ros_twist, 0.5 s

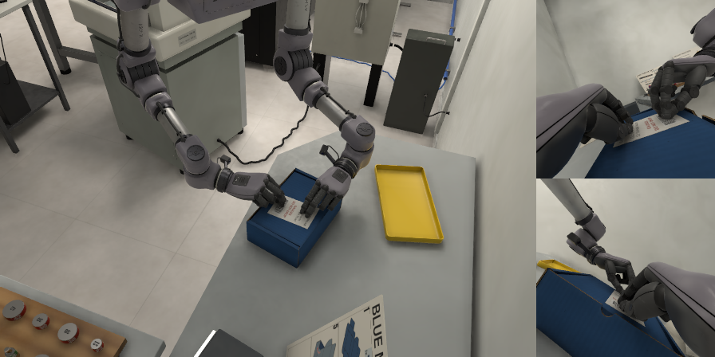R 314 -67 887, 52 47 -71, 62 36 69, 0, tips 15 50 122, 21 57 127, 5 55 126, -11 41 62, -27 39 56. L 386 -30 892, 5 -71 -70, -39 64 -67, 0, tips 16 -47 123, 21 -58 126, 5 -55 127, -12 -41 60, -27 -38 55. Base. Camera 868 -522 1695, -56 43 -71, 60 80 1

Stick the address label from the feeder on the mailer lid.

right_twist: {linear: {x: 0.001, y: 0.001, z: 0.000}, angular: {x: 0.00, y: 0.00, z: 0.00}}
right_gripper: {position: 0.000}
right_thumb: {thumb_x: 0.000, thumb_y: 0.000, thumb_z: 0.000}
right_index: {index_x: 0.000, index_y: 0.000, index_z: 0.000}
right_middle: {middle_x: 0.000, middle_y: 0.000, middle_z: 0.000}
right_ring: {ring_x: 0.000, ring_y: 0.000, ring_z: 0.000}
right_little: {little_x: 0.000, little_y: 0.000, little_z: 0.000}
left_twist: {linear: {x: 0.010, y: 0.011, z: 0.000}, angular: {x: 0.00, y: 0.00, z: 0.00}}
left_gripper: {position: 0.000}
left_thumb: {thumb_x: 0.000, thumb_y: 0.000, thumb_z: 0.000}
left_index: {index_x: 0.000, index_y: 0.000, index_z: 0.000}
left_middle: {middle_x: 0.000, middle_y: 0.000, middle_z: 0.000}
left_ring: {ring_x: 0.000, ring_y: 0.000, ring_z: 0.000}
left_little: {little_x: 0.000, little_y: 0.000, little_z: 0.000}
cmd_vel: {linear: {x: 0.000, y: 0.000}, angular: {z: 0.000}}
